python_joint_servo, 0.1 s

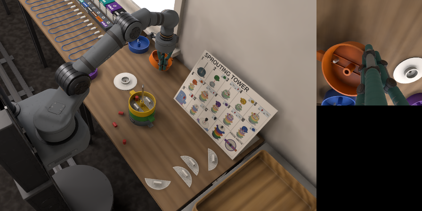R joints -34 29 59 54 -23 80 13, 677 126 73, -2 -1 -100, -52 -86 2, 9. Torso joints 712. Base. Camera -21 -618 1092, 41 44 -80, 79 -61 8
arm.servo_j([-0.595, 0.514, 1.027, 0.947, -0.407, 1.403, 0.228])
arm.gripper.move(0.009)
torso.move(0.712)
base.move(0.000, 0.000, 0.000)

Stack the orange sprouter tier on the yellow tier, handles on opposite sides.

arm.servo_j([-0.693, 0.666, 0.863, 1.120, -0.386, 1.372, 0.347])
arm.gripper.move(0.000)
